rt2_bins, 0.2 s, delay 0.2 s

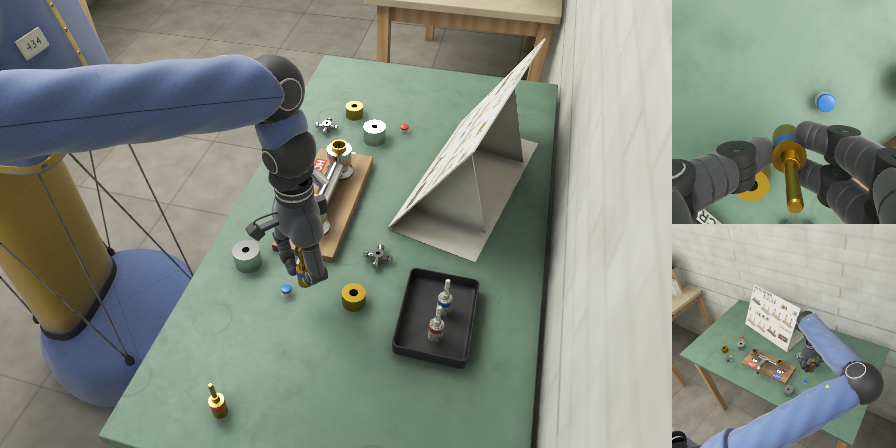R 768 -356 106, 1 0 -100, -64 77 -1, 12, tips 0 -18 175, 15 17 177, -15 15 177. Base. Camera 977 -978 894, -16 68 -72, 98 20 -3

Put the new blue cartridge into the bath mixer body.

0 123 164 142 128 128 128 255 128 128 128 128 128 128 128 128 128 128 128 128
